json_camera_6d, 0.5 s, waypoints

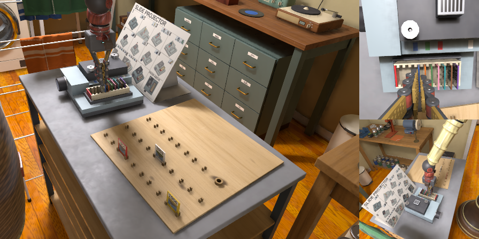R -279 -147 1122, -10 80 59, 84 -25 48, 2. Base. Camera 671, 10 -81 -58
{"arm": {"position": [-0.279, -0.147, 1.122], "rotation": [-0.535, -0.541, 0.648, 0.839, -0.249, 0.485], "gripper": 0.002}, "base": [0.000, 0.000, 0.000]}

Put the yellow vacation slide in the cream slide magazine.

{"arm": {"position": [-0.279, -0.147, 1.122], "rotation": [-0.536, -0.542, 0.647, 0.838, -0.251, 0.484], "gripper": 0.017}, "base": [0.000, 0.001, 0.000]}
